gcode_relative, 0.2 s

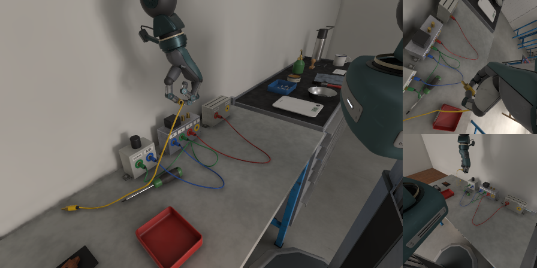R 508 80 268, 10 47 -88, -59 -69 -43, 1, tips 17 35 106, 19 56 108, 7 45 63. Base. Camera 248 514 504, 35 -76 -54, -91 -41 -2

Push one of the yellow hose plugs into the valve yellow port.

G91 G1 X-12.7 Y-48.2 Z-12.7 A1.9 B-4.5 C1.1 S0.0
